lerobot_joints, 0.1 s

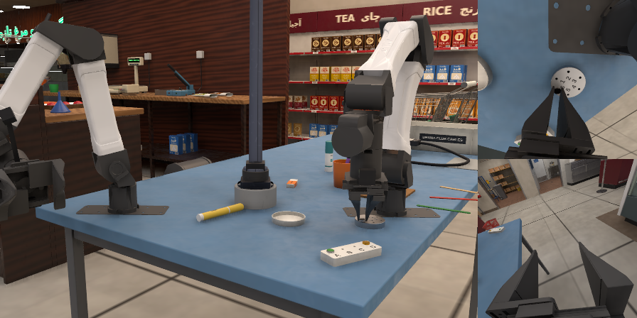R joints -58 10 138 60 18 64, 308 -368 120, 73 62 -28, 64 -77 -3, 75. L joints 33 -19 143 57 91 25, 156 217 24, -1 2 -100, 15 99 1, 12. Camera 1051 5 305, -98 -4 -18, -4 100 0
{"right_j1.pos": -58.1, "right_j2.pos": 9.8, "right_j3.pos": 137.7, "right_j4.pos": 59.7, "right_j5.pos": 18.3, "right_j6.pos": 63.8, "right_grip.pos": 100, "left_j1.pos": 33.4, "left_j2.pos": -19.4, "left_j3.pos": 143.1, "left_j4.pos": 57.1, "left_j5.pos": 90.5, "left_j6.pos": 24.5, "left_grip.pos": 16}

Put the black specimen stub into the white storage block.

{"right_j1.pos": -58.1, "right_j2.pos": 9.8, "right_j3.pos": 137.7, "right_j4.pos": 59.7, "right_j5.pos": 18.3, "right_j6.pos": 63.8, "right_grip.pos": 100, "left_j1.pos": 33.4, "left_j2.pos": -19.5, "left_j3.pos": 142.6, "left_j4.pos": 57.8, "left_j5.pos": 90.5, "left_j6.pos": 24.5, "left_grip.pos": 13}
